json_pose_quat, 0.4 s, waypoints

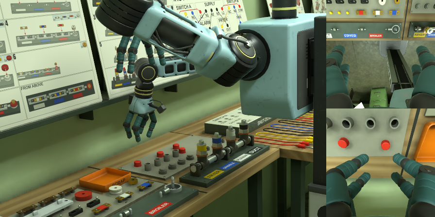R 585 -33 109, 20 0 -98, -1 100 -1, 38, tips 19 -27 131, 19 28 131, -19 27 131, -19 -27 131. L 359 203 388, 0 0 -100, 0 -100 0, 112, tips 19 66 131, 19 -66 131, -19 -66 131, -19 66 131. Base. Camera -544 1279 597, 60 -77 -23, -79 -60 -5
{"right": {"position": [0.585, -0.033, 0.109], "rotation": [0.100, -0.004, 0.995, -0.002], "gripper": 0.038, "thumb": [0.019, -0.027, 0.131], "index": [0.019, 0.028, 0.131], "middle": [-0.019, 0.027, 0.131], "ring": [-0.019, -0.027, 0.131]}, "left": {"position": [0.359, 0.203, 0.388], "rotation": [0.000, -1.000, -0.001, 0.000], "gripper": 0.112, "thumb": [0.019, 0.066, 0.131], "index": [0.019, -0.066, 0.131], "middle": [-0.019, -0.066, 0.131], "ring": [-0.019, 0.066, 0.131]}, "base": [0.000, 0.000, 0.000]}

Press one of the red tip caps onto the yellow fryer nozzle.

{"right": {"position": [0.607, -0.019, 0.043], "rotation": [0.105, -0.005, 0.994, 0.000], "thumb": [0.018, -0.027, 0.131]}}
